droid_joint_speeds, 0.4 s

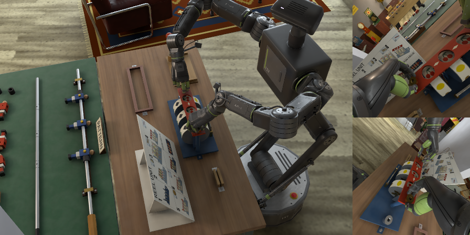R joints 110 58 -115 104 125 -52 -46, 447 -190 1027, -1 -1 -100, 19 98 -1, 20, tips 14 30 124, 23 64 125, 7 65 125, -10 43 56, -22 41 51. L joints 117 31 -120 115 65 -53 79, 483 63 1028, 0 -1 -100, -96 29 -1, 19, tips 15 -29 124, 24 -63 125, 7 -64 125, -10 -42 56, -22 -42 51. Torso joints 457. Base. Camera 883 1036 2392, -19 -60 -77, -94 35 -4

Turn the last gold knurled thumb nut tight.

[0.55, 0.02, -0.62, 0.54, -1.21, 0.57, 2.20, 0.95, 0.003, 0.002, -0.001, 0.000, 0.000, 0.000, 0.000, 0.000, 0.000, 0.000, 0.000, 0.000, -0.001, 0.002, -0.002, 0.01, 0.17, -0.12, -0.26, 1.01, 0.74, -2.07, 0.96, 0.001, -0.003, -0.002, 0.000, 0.000, 0.000, -0.002, -0.004, 0.002, 0.001, -0.003, -0.002, 0.000, 0.000, 0.000, 0.001, 0.000, 0.000, 0.000]
